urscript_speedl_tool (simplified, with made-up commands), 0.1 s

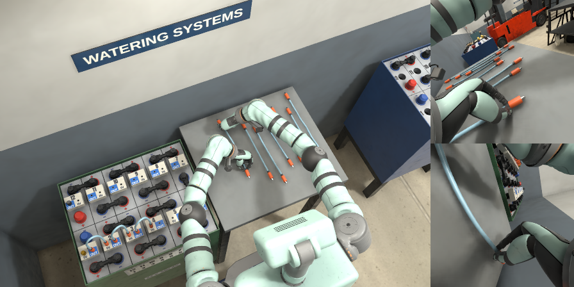R 62 1517 827, -24 89 39, -89 -5 -44, 0, tips 10 32 105, 14 48 107, 6 38 53. L 150 1533 647, 11 95 -28, -90 -2 -44, 0, tips 14 -32 103, 15 -49 105, 5 -37 54. Base. Camera 2394, 2 90 44, 100 -2 0

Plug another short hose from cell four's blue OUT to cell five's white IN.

right: speedl(in_tool([0.000, 0.000, 0.000, 0.00, 0.00, 0.00]), a=5)
right: rq_move(255)
right: set_thumb([0.000, 0.000, 0.000])
right: set_index([0.000, 0.000, 0.000])
right: set_middle([0.000, 0.000, 0.000])
left: speedl(in_tool([0.008, -0.002, -0.011, 0.00, 0.00, 0.00]), a=5)
left: rq_move(255)
left: set_thumb([0.000, 0.000, 0.000])
left: set_index([0.000, 0.000, 0.000])
left: set_middle([0.000, 0.000, 0.000])
set_base([0.000, 0.000, 0.00])
